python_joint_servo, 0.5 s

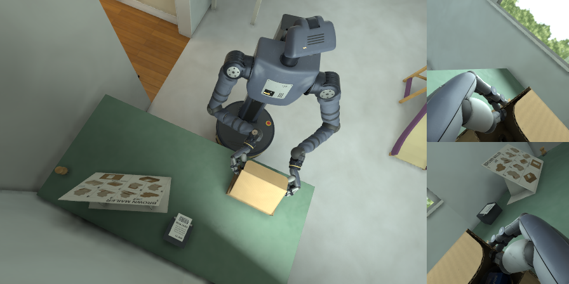R joints 15 13 -55 115 -58 -88 150, 524 -76 901, 94 26 -21, 27 -96 1, 2, tips 16 40 123, 25 56 127, 6 56 128, -10 43 56, -22 42 51. L joints 9 36 -33 118 -26 -46 143, 576 166 899, 74 -63 -22, -65 -76 -1, 1, tips 15 -38 123, 26 -54 127, 7 -54 126, -10 -43 56, -22 -42 51. Torso joints 637. Base. Camera 719 -231 1981, -29 -1 -96, -22 97 5
right.servo_j([0.261, 0.232, -0.962, 2.005, -1.008, -1.532, 2.619])
right.gripper.move(0.002)
right.move_thumb(0.016, 0.040, 0.123)
right.move_index(0.025, 0.056, 0.127)
right.move_middle(0.006, 0.056, 0.128)
right.move_ring(-0.010, 0.043, 0.056)
right.move_little(-0.022, 0.042, 0.051)
left.servo_j([0.162, 0.631, -0.573, 2.065, -0.455, -0.803, 2.495])
left.gripper.move(0.001)
left.move_thumb(0.015, -0.038, 0.123)
left.move_index(0.026, -0.054, 0.127)
left.move_middle(0.007, -0.054, 0.126)
left.move_ring(-0.010, -0.043, 0.056)
left.move_little(-0.022, -0.042, 0.051)
torso.move(0.637)
base.move(0.000, 0.000, 0.000)

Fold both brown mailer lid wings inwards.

right.servo_j([0.260, 0.249, -0.958, 2.014, -0.960, -1.509, 2.602])
right.gripper.move(0.000)
right.move_thumb(0.019, 0.062, 0.115)
right.move_index(0.020, 0.038, 0.121)
right.move_middle(0.005, 0.040, 0.120)
right.move_little(-0.021, 0.042, 0.051)
left.servo_j([0.166, 0.642, -0.577, 2.064, -0.429, -0.794, 2.486])
left.gripper.move(0.007)
left.move_thumb(0.015, -0.034, 0.123)
left.move_index(0.026, -0.059, 0.128)
left.move_middle(0.007, -0.057, 0.126)
left.move_ring(-0.010, -0.042, 0.056)
left.move_little(-0.021, -0.042, 0.051)
base.move(0.000, 0.000, -0.001)
